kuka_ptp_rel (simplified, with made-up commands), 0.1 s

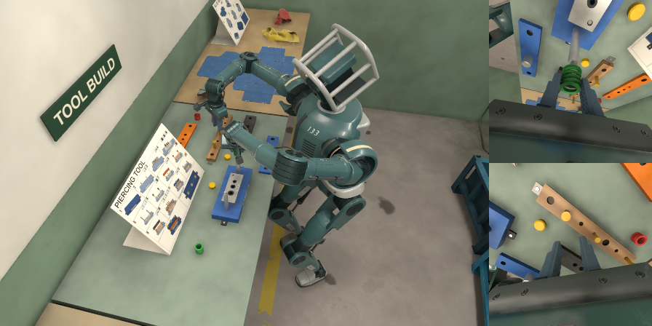R joints 94 68 -83 116 -84 98 29, 398 -298 140, 1 0 -100, 34 -94 0, 29. L joints 122 13 -112 101 -42 50 -43, 365 -88 179, -16 -44 -88, 94 -35 1, 31. Torso joints 374. Base. Camera 599 821 1122, -19 -65 -74, -96 29 -2

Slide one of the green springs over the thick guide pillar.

L: PTP_REL {A1 -0.36, A2 -0.08, A3 -0.25, A4 0.12, A5 -0.17, A6 -0.49, A7 0.22}
L: GRIP(0.0)
